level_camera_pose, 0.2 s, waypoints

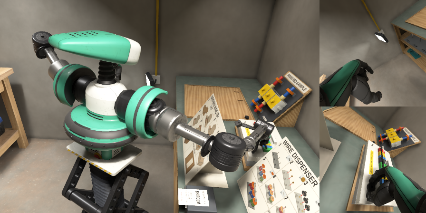R 477 726 894, 2 100 0, 46 -1 89, 27, tips 15 26 124, 24 68 125, 6 68 126, -10 40 66, -22 39 60. L -235 576 1332, 1 100 0, 2 0 -100, 38, tips 15 -10 124, 16 -83 126, 7 -44 74, -10 -41 66, -21 -39 59. Base. Camera 826, 1 49 87, 100 -3 0
R619682474502600500546499589027t500500500i500500500m500500500r500500500l500500500 L441644583501600500502500400038t500500500i500500500m500500500r500500500l500500500 B500500500

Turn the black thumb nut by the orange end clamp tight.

R619682473502600500546499589019t501509498i499494499m500495498r500500499l501500499 Lt499500500i500499500l501500500
